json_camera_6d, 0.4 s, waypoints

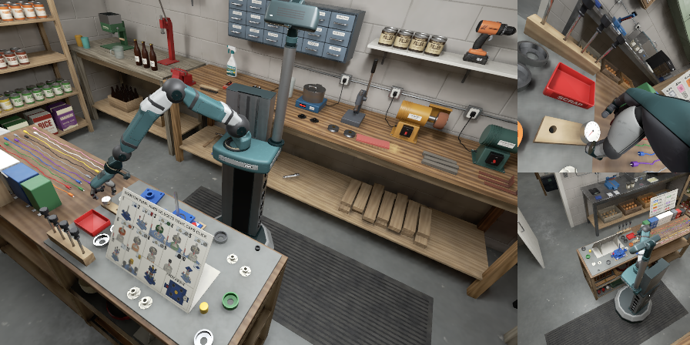R -707 104 1268, -14 72 68, -85 26 -45, 35, tips 15 12 124, 15 81 125, 6 43 74. Base. Camera 1008, 9 -79 -61
{"arm": {"position": [-0.707, 0.104, 1.268], "rotation": [0.503, 0.643, -0.578, -0.852, 0.258, -0.455], "gripper": 0.035, "thumb": [0.015, 0.012, 0.124], "index": [0.015, 0.081, 0.125], "middle": [0.006, 0.043, 0.074]}, "base": [0.000, 0.000, 0.000]}

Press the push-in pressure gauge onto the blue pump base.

{"arm": {"position": [-0.709, 0.117, 1.280], "rotation": [0.503, 0.643, -0.577, -0.852, 0.257, -0.456], "gripper": 0.034, "thumb": [0.015, 0.012, 0.124], "index": [0.015, 0.081, 0.125], "middle": [0.006, 0.043, 0.074]}, "base": [0.000, 0.000, 0.000]}
